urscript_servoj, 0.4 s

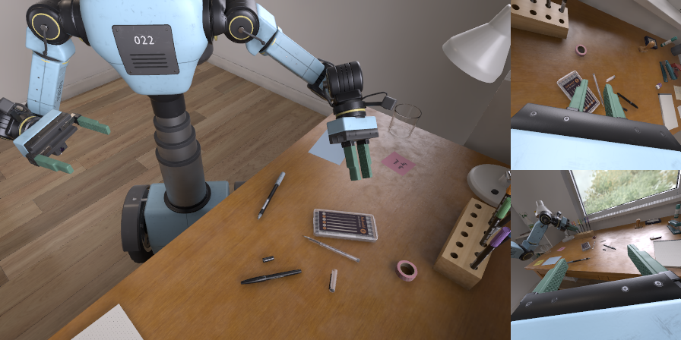R joints 4 26 -3 133 -93 58 -33, 375 -97 218, 38 92 -7, 92 -38 -8, 110. L joints -6 52 25 124 -135 79 47, 432 484 167, 72 13 -68, 44 -84 31, 30. Torso joints 190. Camera 902 221 653, -71 5 -70, 6 100 1
servoj([0.0664, 0.4621, -0.0566, 2.3159, -1.6261, 1.0100, -0.5733]) # right
rq_move(0) # right
servoj([-0.1063, 0.9105, 0.4380, 2.1676, -2.3600, 1.3809, 0.8215]) # left
rq_move(186) # left
set_torso([0.190])

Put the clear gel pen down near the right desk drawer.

servoj([0.0670, 0.4626, -0.0561, 2.3158, -1.6246, 1.0106, -0.5736]) # right
servoj([0.3304, 0.9150, -0.0811, 1.9768, -2.5782, 1.6215, 1.0978]) # left
